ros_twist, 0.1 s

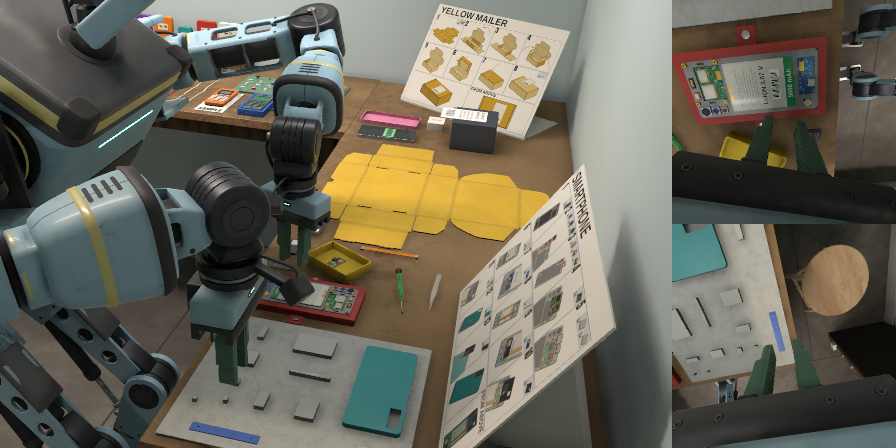R 481 -342 139, 1 0 -100, 0 -100 0, 22. L 438 43 56, 0 -2 -100, -95 32 -1, 26. Base. Camera 728 -940 676, -19 86 -48, 97 24 4

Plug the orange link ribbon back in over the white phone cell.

right_twist: {linear: {x: 0.000, y: 0.000, z: 0.000}, angular: {x: 0.00, y: 0.00, z: 0.00}}
right_gripper: {position: 0.022}
left_twist: {linear: {x: 0.169, y: 0.175, z: 0.005}, angular: {x: 0.03, y: -0.05, z: -1.42}}
left_gripper: {position: 0.026}
cmd_vel: {linear: {x: 0.000, y: 0.000}, angular: {z: 0.00}}
